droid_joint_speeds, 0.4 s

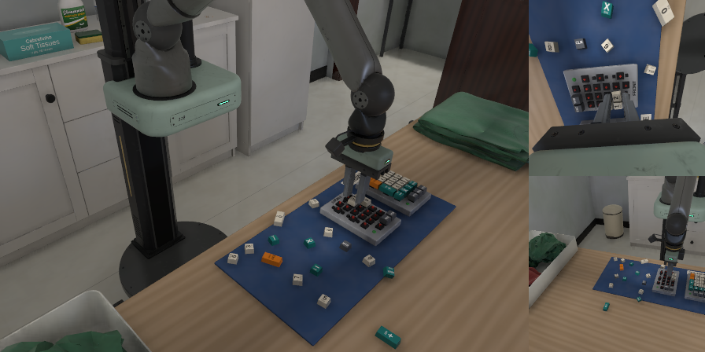R joints -17 48 -14 91 14 43 87, 610 76 55, 0 -1 -100, -100 -1 0, 20. Torso joints 522. Base. Camera 978 -571 596, -57 59 -57, 70 71 2

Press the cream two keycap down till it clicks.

[0.01, 0.00, 0.01, -0.01, 0.00, 0.01, -0.01, 0.82, 0.000, 0.000, 0.000, 0.000]
